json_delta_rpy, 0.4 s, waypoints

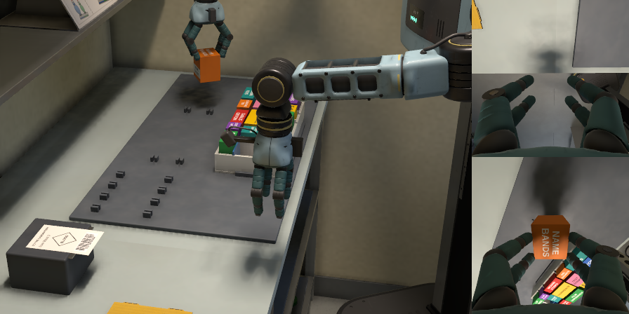R 471 -449 170, 0 0 -100, -100 -2 0, 50, tips 19 -33 131, 19 34 131, -19 33 131, -19 -33 131. L 559 259 135, 0 0 -100, -51 -86 0, 49, tips 19 33 131, 19 -32 131, -19 -32 131, -19 32 131. Base. Camera 992 1365 810, -28 -85 -45, -95 31 0

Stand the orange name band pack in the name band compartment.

{"right": {"position": {"x": 24.6, "y": 111.5, "z": 5.1}, "rotation": {"roll": -0.2, "pitch": -0.2, "yaw": 51.1}, "grip": 0.32, "thumb": {"thumb_x": 0.0, "thumb_y": 3.7, "thumb_z": -0.5}, "index": {"index_x": 0.0, "index_y": -6.4, "index_z": -0.8}, "middle": {"middle_x": 0.0, "middle_y": -6.4, "middle_z": -0.9}, "ring": {"ring_x": 0.0, "ring_y": 6.4, "ring_z": -0.9}}, "left": {"position": {"x": 0.0, "y": 0.2, "z": 0.1}, "grip": 0.43, "thumb": {"thumb_x": 0.0, "thumb_y": -0.2, "thumb_z": 0.0}, "index": {"index_x": 0.0, "index_y": -0.3, "index_z": 0.0}, "middle": {"middle_x": 0.0, "middle_y": -0.1, "middle_z": 0.0}, "ring": {"ring_x": 0.0, "ring_y": 0.1, "ring_z": 0.1}}, "base": {"forward": 0.1, "left": 0.1, "turn_left": 0.0}}
